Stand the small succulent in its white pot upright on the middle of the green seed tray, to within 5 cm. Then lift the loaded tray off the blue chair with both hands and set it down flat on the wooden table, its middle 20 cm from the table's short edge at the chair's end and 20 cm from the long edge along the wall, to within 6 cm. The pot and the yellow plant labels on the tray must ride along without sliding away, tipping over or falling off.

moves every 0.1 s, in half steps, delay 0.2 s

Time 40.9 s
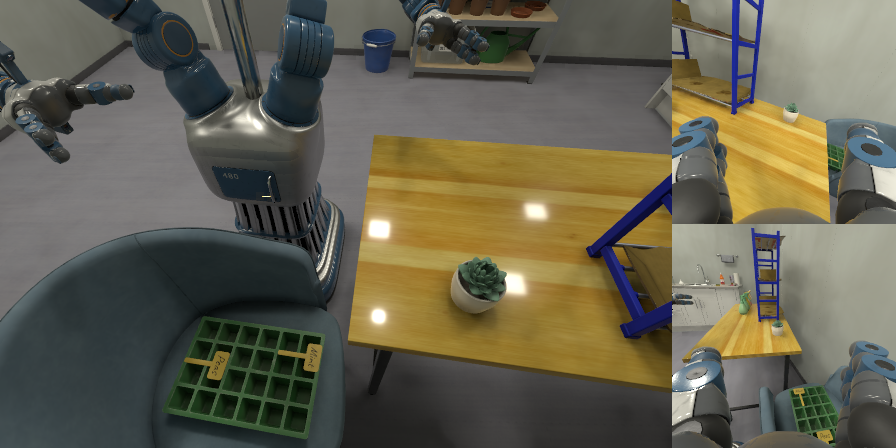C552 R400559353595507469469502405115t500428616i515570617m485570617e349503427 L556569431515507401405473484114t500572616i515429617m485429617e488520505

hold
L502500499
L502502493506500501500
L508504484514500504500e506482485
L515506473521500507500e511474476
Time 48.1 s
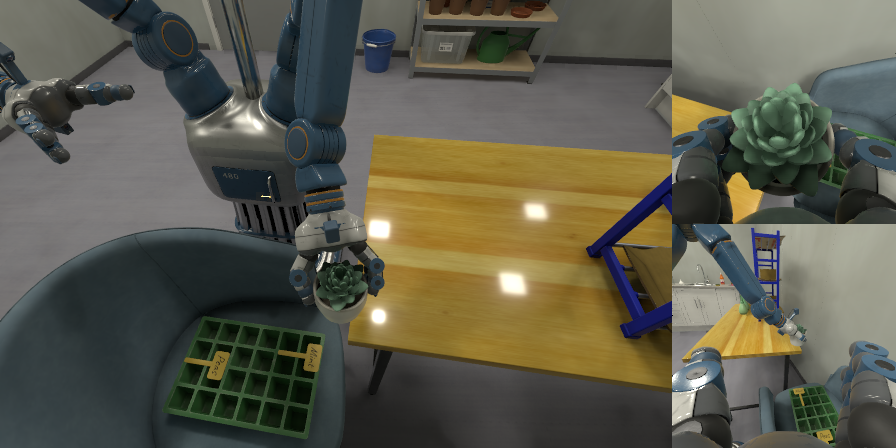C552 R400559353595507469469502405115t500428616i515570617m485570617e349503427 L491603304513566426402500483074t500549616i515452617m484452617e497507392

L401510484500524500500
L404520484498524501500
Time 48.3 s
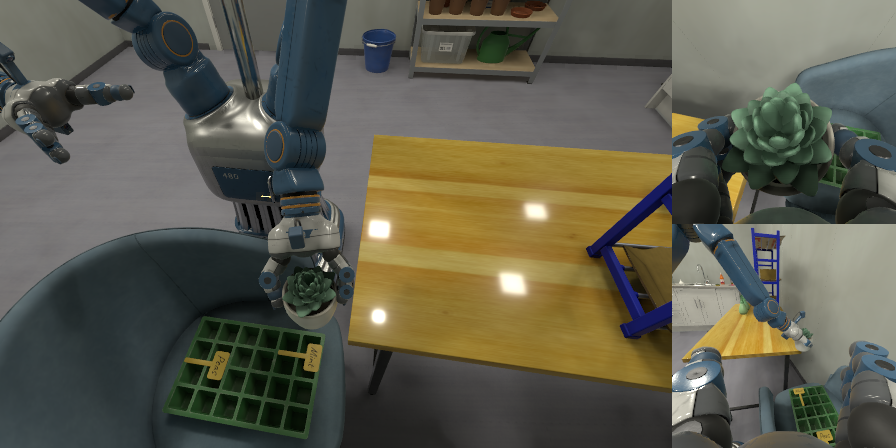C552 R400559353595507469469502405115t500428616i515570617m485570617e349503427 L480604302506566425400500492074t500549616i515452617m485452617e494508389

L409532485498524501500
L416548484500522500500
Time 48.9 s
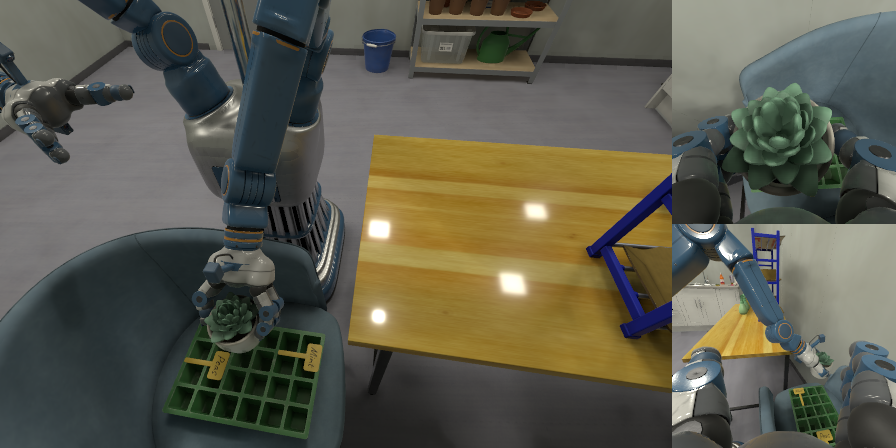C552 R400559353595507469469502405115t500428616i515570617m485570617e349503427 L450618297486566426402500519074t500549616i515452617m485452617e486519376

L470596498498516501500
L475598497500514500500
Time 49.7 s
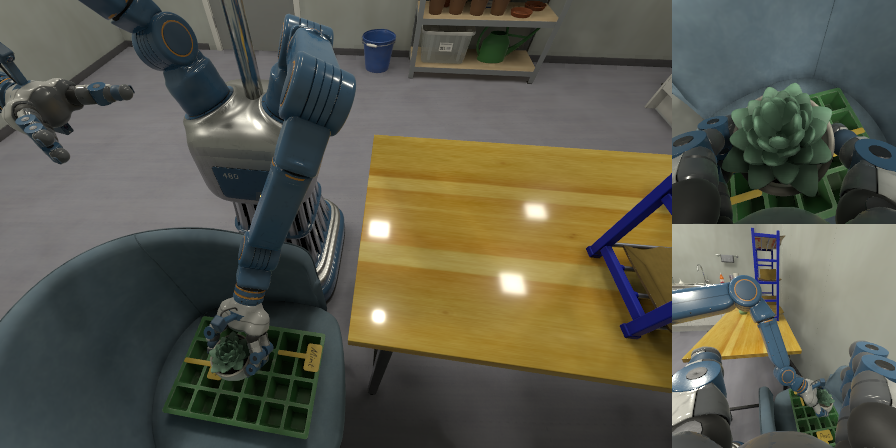C552 R400559353595507469469502405115t500428616i515570617m485570617e349503427 L440660295472566430407500537074t500549616i515452617m485452617e487556359

L502530503
L502514503
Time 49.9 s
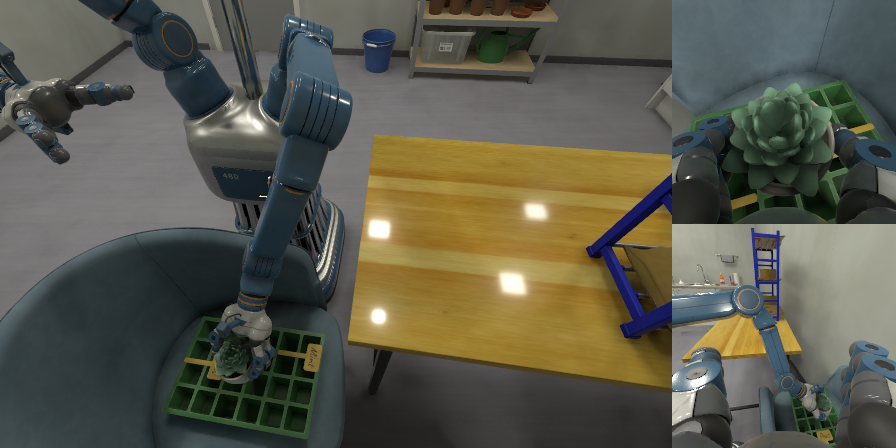C552 R400559353595507469469502405115t500428616i515570617m485570617e349503427 L439666295472566430407500537074t500549616i515452617m485452617e486562357

hold
hold
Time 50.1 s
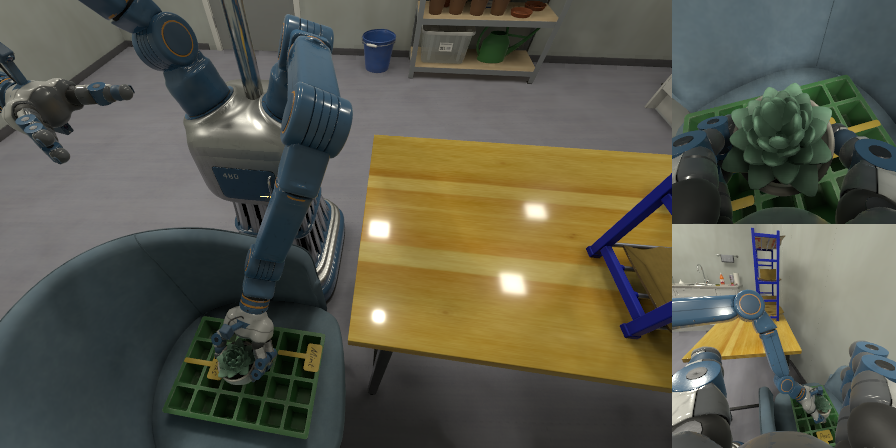C552 R400559353595507469469502405115t500428616i515570617m485570617e349503427 L440669295472566430407500537074t500549616i515452617m485452617e486566357

L501512502
L503524500
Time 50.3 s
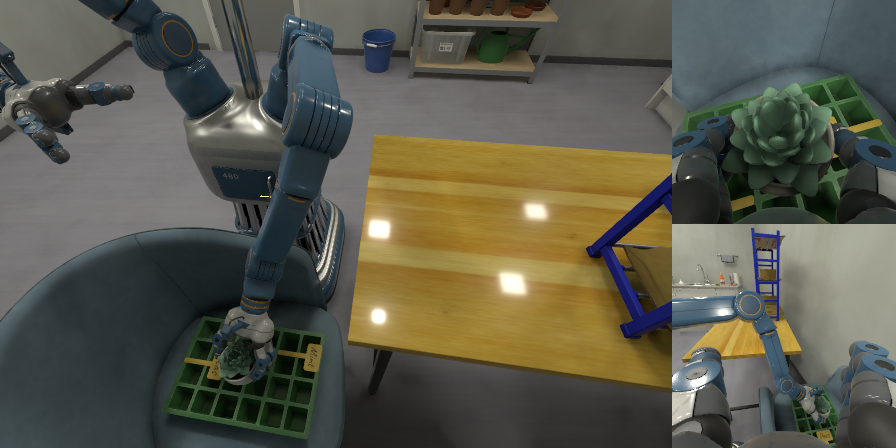C552 R400559353595507469469502405115t500428616i515570617m485570617e349503427 L440669295472566430407500537074t500549616i515452617m485452617e486567357

L501528502
L501528502
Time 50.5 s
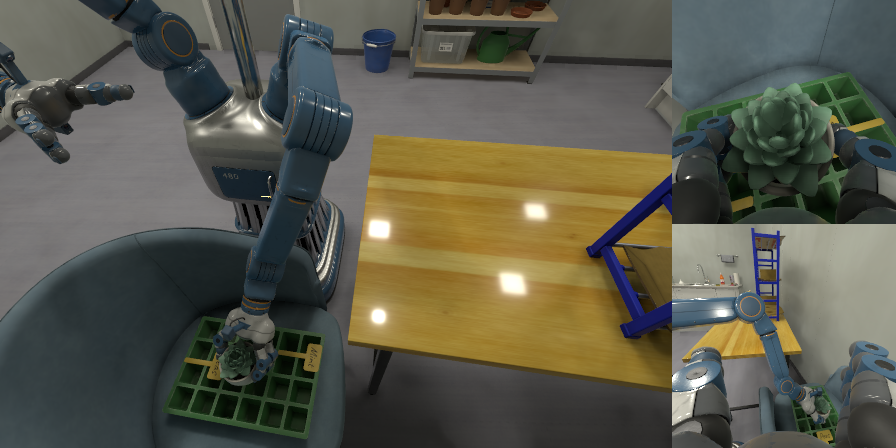C552 R400559353595507469469502405115t500428616i515570617m485570617e349503427 L440672295472566430407500537074t500549616i515452617m485452617e486568357

L501522502
L500514500t500486498i499512499m502512499
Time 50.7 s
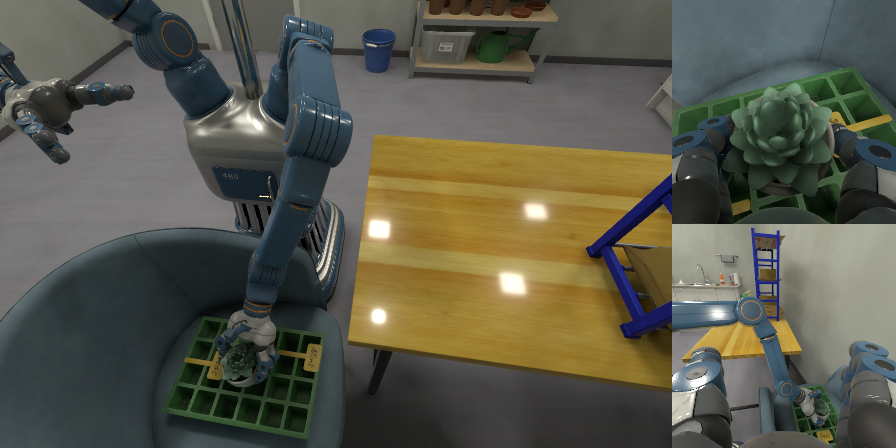C552 R400559353595507469469502405115t500428616i515570617m485570617e349503427 L440675295472566430407500537074t500549616i515452617m485452617e486571357

L501510502t500495500i499504500m500504500
L500508503502500499500t500501500i499500500m499500500
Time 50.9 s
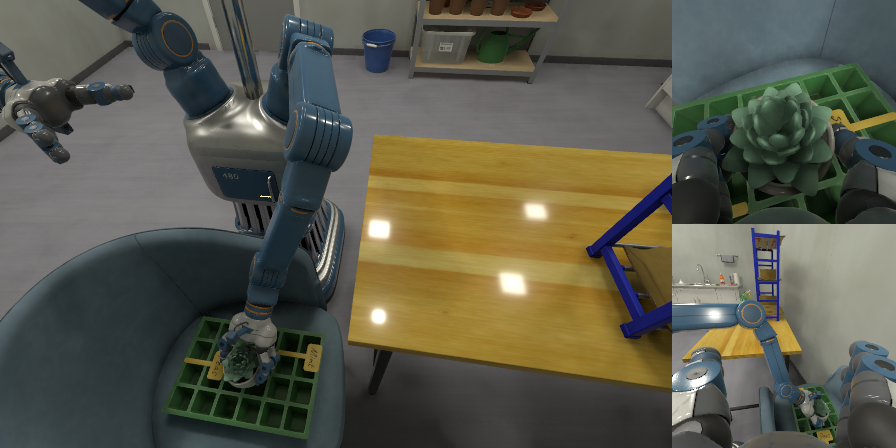C552 R400559353595507469469502405115t500428616i515570617m485570617e349503427 L440677295472565430407500537074t500549616i516452617m485452617e486574357

Lt500501500i499499500m499499500
L500506503t500502500i499498500m499498500
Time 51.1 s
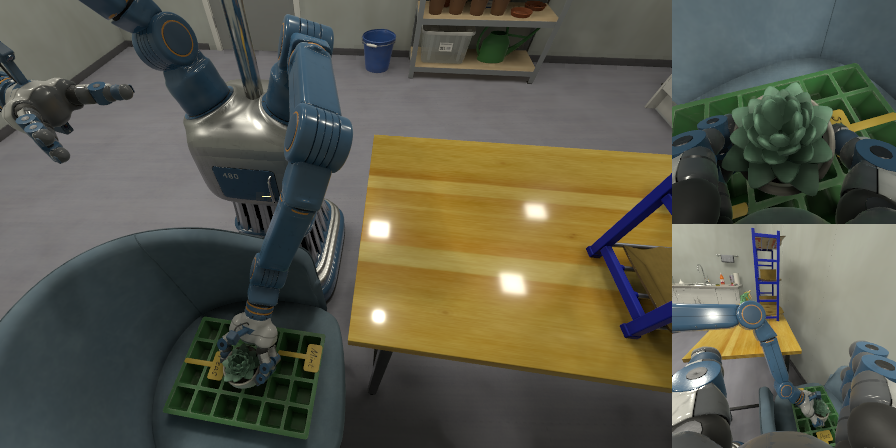C552 R400559353595507469469502405115t500428616i515570617m485570617e349503427 L440677295472565430407500537075t500550616i516452617m485452617e486575357

Lt500502500i499498500m500498500
Lt500506500i499494500m500494500
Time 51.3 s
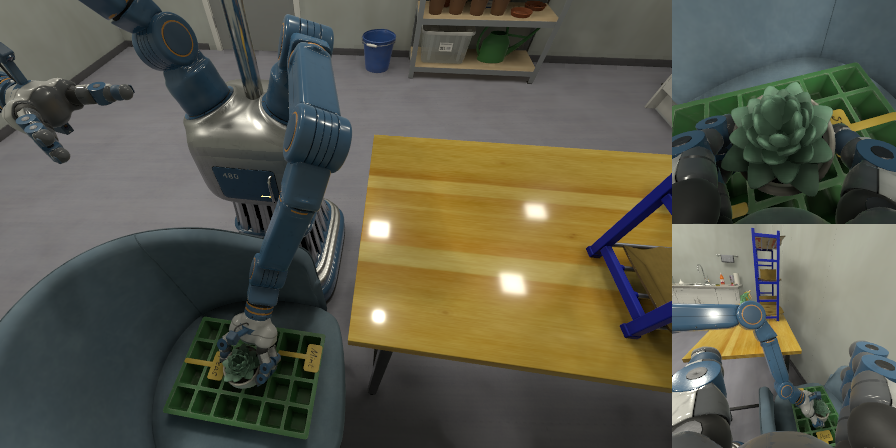C552 R400559353595507469469502405115t500428616i515570617m485570617e349503427 L440677295472566430407500537078t500551616i516450617m485451617e485575357

Lt500511500i499488500m500489500
hold
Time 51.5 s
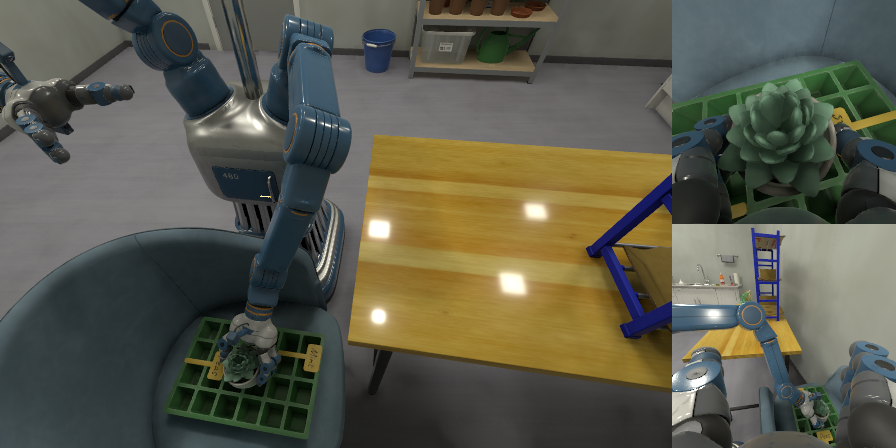C552 R400559353595507469469502405115t500428616i515570617m485570617e349503427 L440678295472566430407500537080t500552616i516449617m485450617e485575357

Lt500506500i500494500
Lm500497500
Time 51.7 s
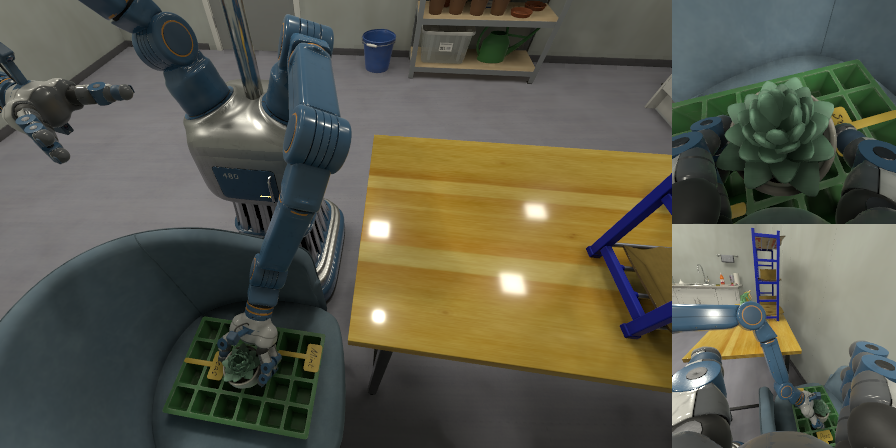C552 R400559353595507469469502405115t500428616i515570617m485570617e349503427 L440678295472566430407500537092t500558616i515443618m485444617e485575357

hold
hold
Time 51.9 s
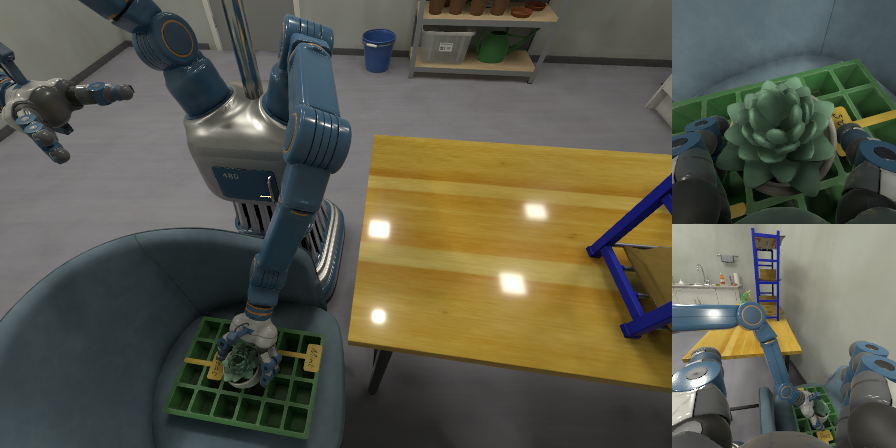C552 R400559353595507469469502405115t500428616i515570617m485570617e349503427 L440678295472566430407500537099t500562616i515439618m485440617e485575357

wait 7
L500500500
hold
hold
L501500502
hold
R500500500t500501500i500497500m500497500
R500512487504504502500t500508500i500492500m500492500 L500492503
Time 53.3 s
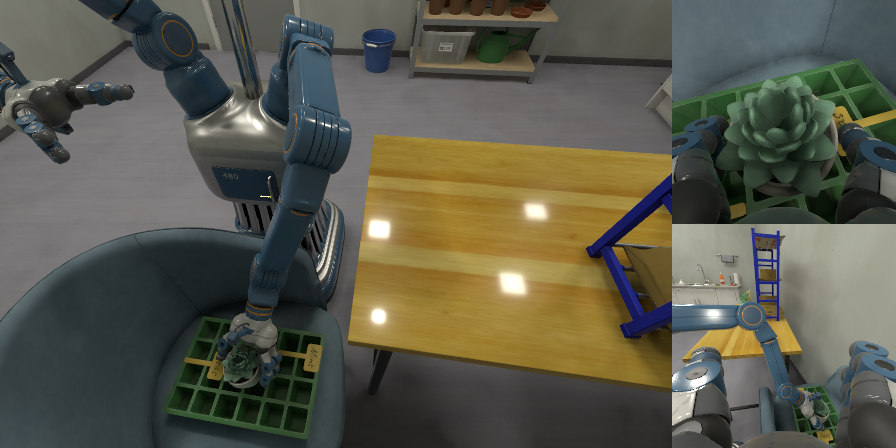C552 R400559353595507469469502405115t500428616i515570617m485570617e349503427 L440678295472566430407500537100t500562616i515439618m485439617e485575357

R499526473507508505500t500512500i500488500m500488500 L502486506
R498538458511514507500t500511499i500489499m500489499 L505482509
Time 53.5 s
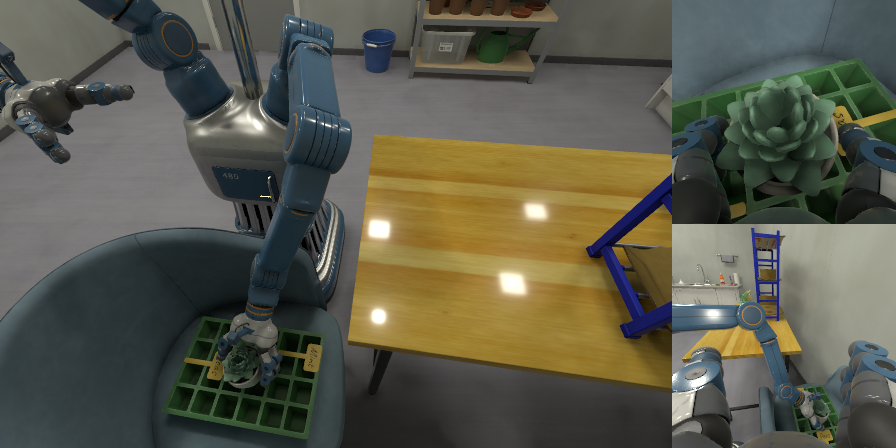C552 R400559352595507469469503405115t500429616i515569618m485569618e349503427 L440678295472566430407500537100t500562616i515439618m485439617e485575357

R496548450516520510500t500510499i500490499m500490499 L506480513
R496550447518524514500t500511499i500489499m500489499 L506474513
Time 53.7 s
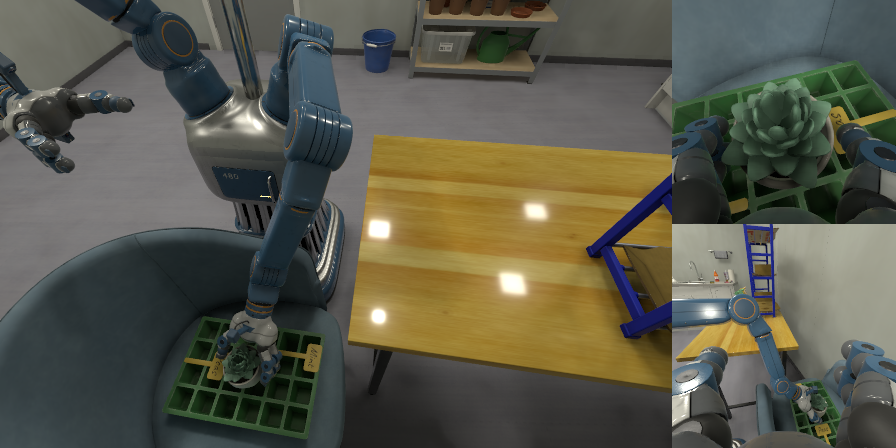C552 R400563348593510466465505406102t500437617i515561618m485561618e349504424 L440676296472566430407500537100t500562616i515439618m485439617e486574357

R498548448520526512500t500512500i500488500m500488500 L505470516t500497500i500502500m500503500
R497548451520526512500t500512500i500488500m500488500 L506466518t500492500i500508500m500509500
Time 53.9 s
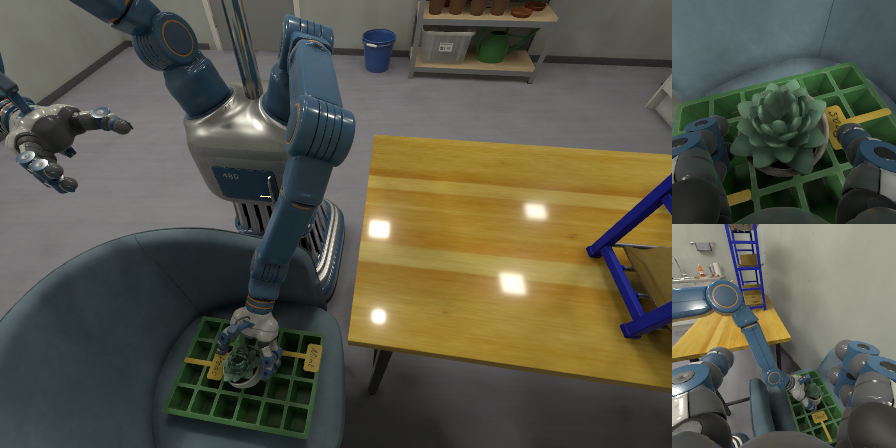C552 R399569342590517459457510410091t500442616i515556617m485556617e349505421 L441674298472566430407500537100t500562616i515439618m485439617e487571357

R497546454520526515500t500512500i500487500m500487500 L508462519t500488500i500511500m500512500
R498544458521528514500t500512500i500488500m500488500 L512460521t500488500i500511500m500512500
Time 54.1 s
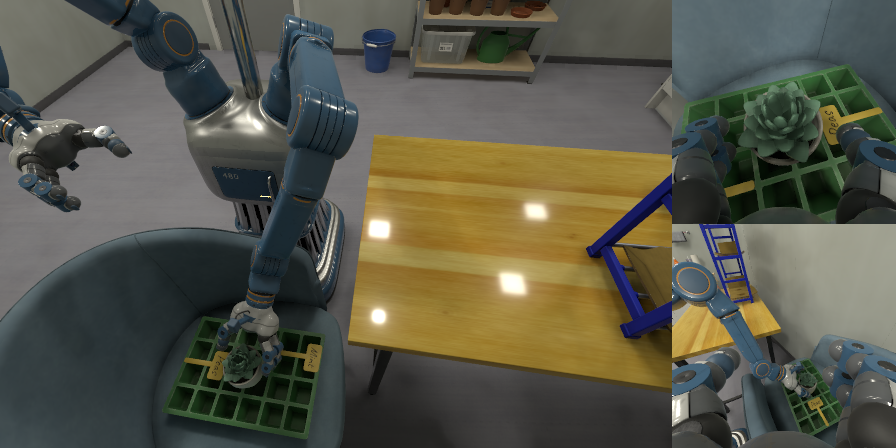C552 R399574337584524452448514416078t500449616i515549617m485549617e349506418 L442670299472566430407500537098t500561616i515440618m485440617e488568357

R498542461521528514500t500512500i500488500m500488500 L513458520t500488500i500511500m500512500
R499542463520526515500t500512500i500488500m500488500 L519460518503498500500t500488500i500511500m500512500
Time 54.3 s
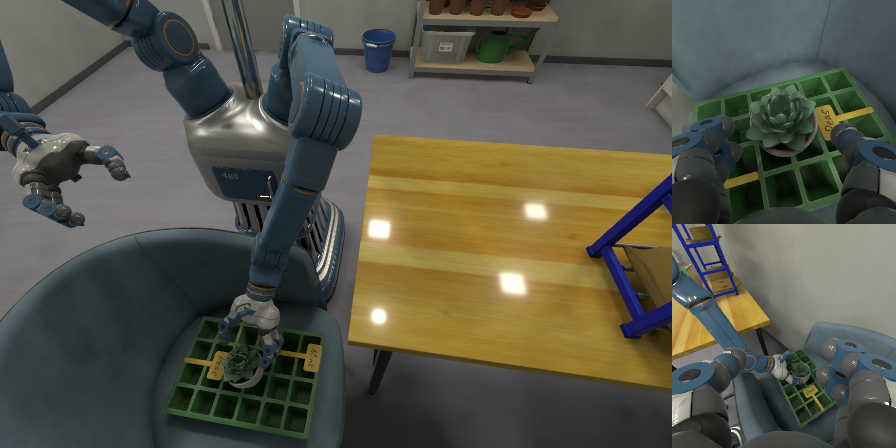C552 R399579331578533446439517422065t500455616i515543617m485543617e350507416 L443666302472566430407500537084t500554616i515446618m485447617e489563358

R500544464521526514500t500512500i500488500m500488500 L525464513506496498500t500488500i500512500m500512500
R501546469521526514500t500512500i500488500m500488500 L535474503508494497500t500488500i500512500m500512500
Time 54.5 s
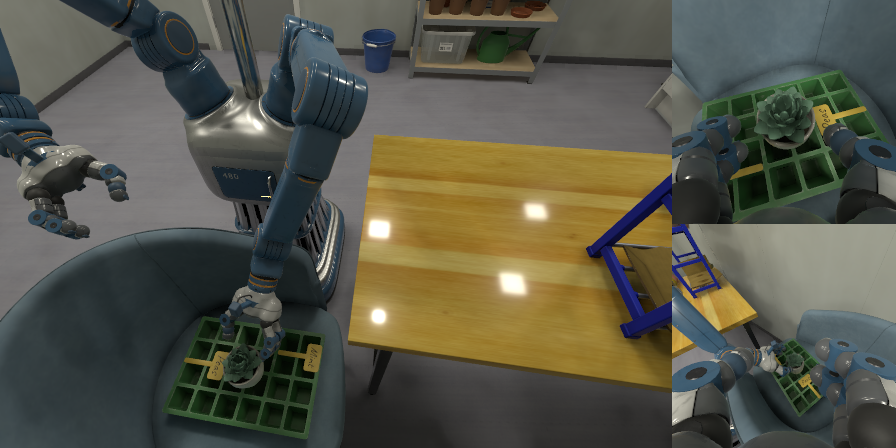C552 R399584327570541442431520431052t500462616i515536617m485536617e352508414 L444661304472566430407500537072t500547616i515452618m485453617e491558359

R501544472520526515500t500508500i500493500m500493500 L542482495508494497500t500488500i500512500m500512500
R499546473520526515500t500507497i500494498m500494498 L545492490508494497500t500488500i500512500m500512500
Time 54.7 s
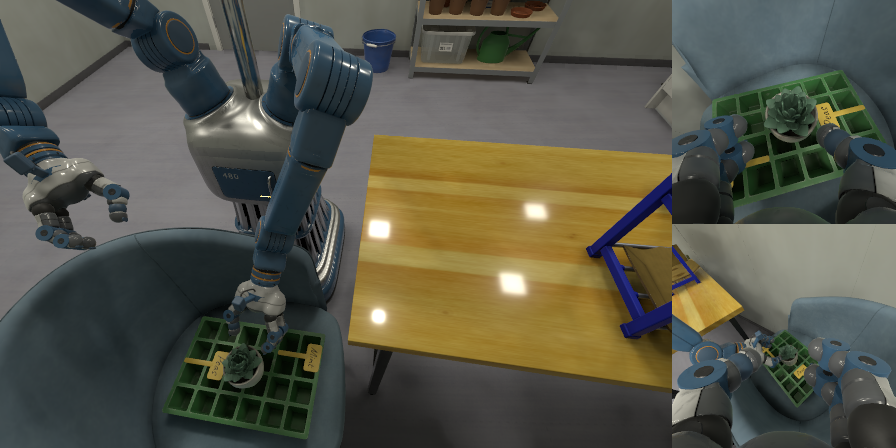C552 R399589323562549439423522440039t500468616i515530618m485530618e353508411 L448658305474568431406500535059t500541616i515458618m485460617e493553360

R500548474521526514500t500502500i500498500m500498500 L543500484508492497500t500487500i500513500m500512500
R501548476521526514500t500502499i500498499m500498499 L542504479509492495500t500491500i500513500m500512500
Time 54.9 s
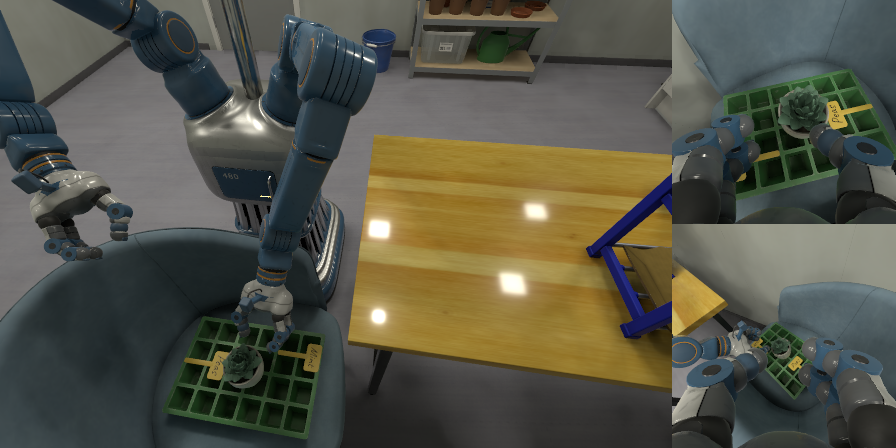C552 R399595320553557438417522449029t500474616i515525618m485525618e356509408 L453656304477570433405500533046t500534616i515465618m485466617e494550361

R503550478521526514500t500510496i500492497m500492497 L544506478509492495500i500506500m500506500
R502552480520526515500t500501500i500499500m500499500 L542508479509492495500t500496499i500507499m500506499
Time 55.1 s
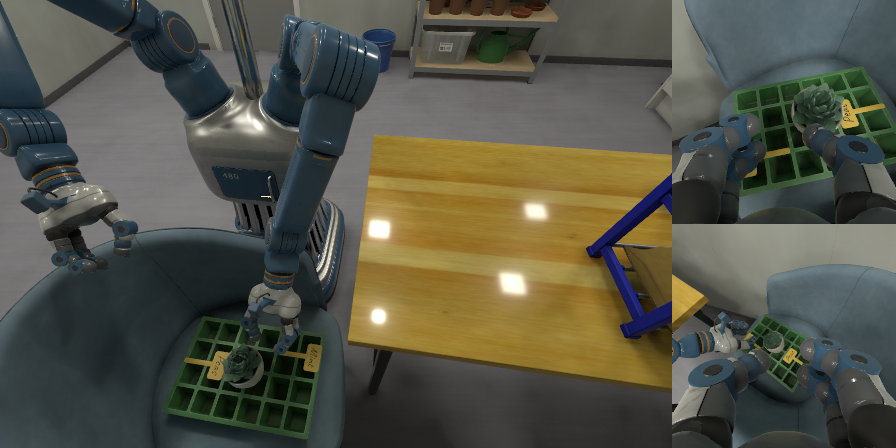C552 R399600317544565438411521460026t500475615i515524617m485524617e358511405 L458657302480573434404501530033t500527616i515471618m485472618e495549362

R502554483518526514500t500502500i500498500m500498500 L542510479509492495500t500495498i500504498
R503556485518526514500t500507496i500493497m500493497 L541512478509492495500t500498500i500503500m500503500
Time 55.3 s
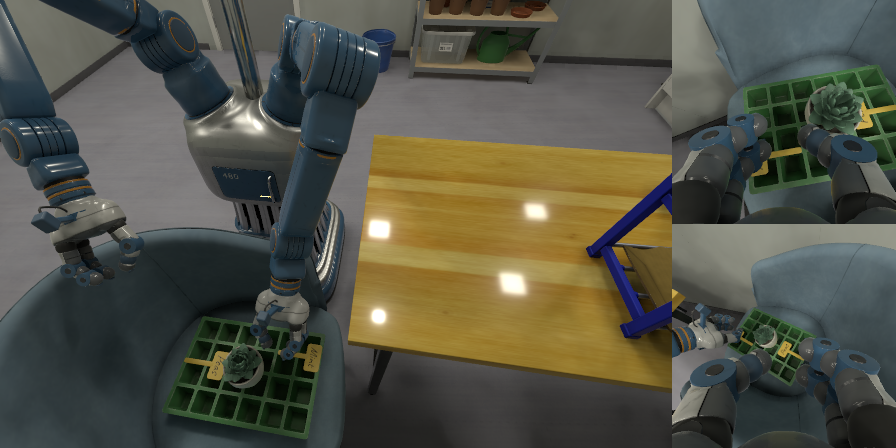C552 R399606314534572440406519470019t500479614i515521616m485521616e362512401 L463657300483576437404501527025t500524616i515476618m485476618e495548362

R503560488521526514500t500498501i500501501m500501501 L538518478509490495500t500497499i500503499m500503499
R504564492521526514500t500505498i500496498m500496498e558532460 L534522478509492495500t500494498i500505498m500505498
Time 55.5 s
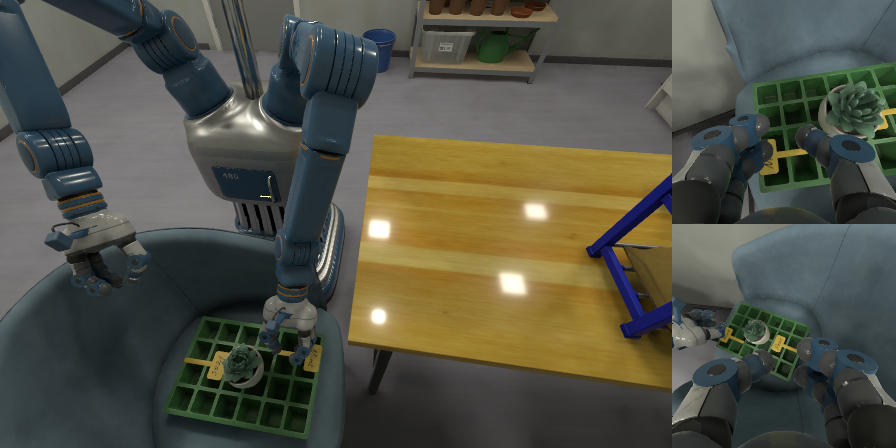C552 R400613313524578442403516481019t500479614i515521616m485521616e370513396 L467659297487578439403502524021t500522615i515478617m485478617e495548362

R503572495520526515500t500496503i500503502m500503502e565538459 L530526479509492495500t500501500i500501500m501500500
R508578497518524514500t500500501i500499500m500499500e558550457 L528530481508492497500t500502501m500499501
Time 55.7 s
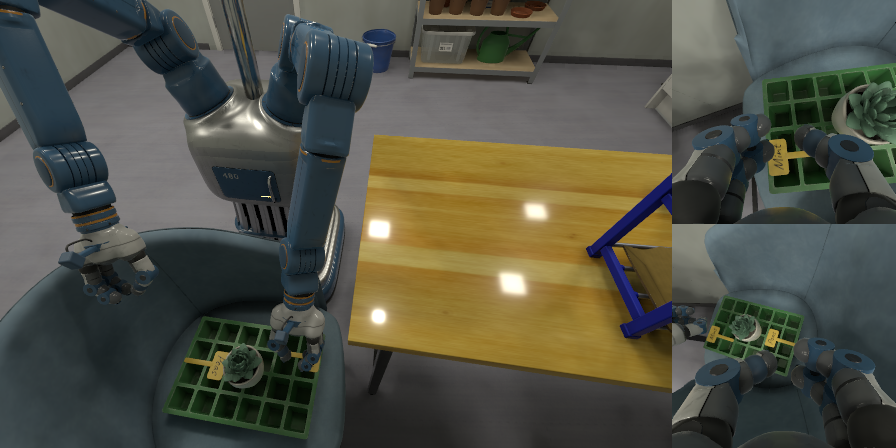C552 R400620311514584448401512492014t500481613i515519615m485519615e375517391 L471661294490580441402503520019t500521615i515479617m485480617e493550361

R506588498518524514500t500505498i500495498m500495498 L520532484505494496500m500498501
R506596498513518510500t500498501i500501501m500501501 L514530486505496496500
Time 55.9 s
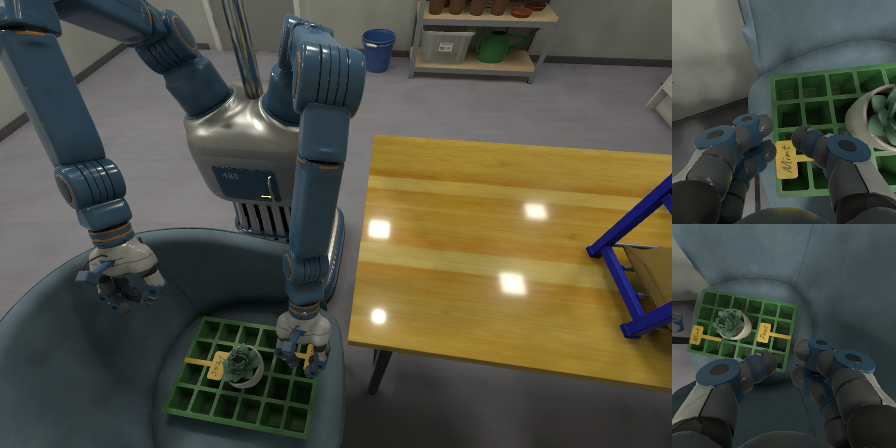C552 R401628311505588453400507503015t500481614i515519616m485519616e382521387 L475664292493582444402504518015t500519615i515481616m485481616e491552360

R506600501507510505500t500497502 L513530487
R503600500i500504502m500504502 L507528489502498499500
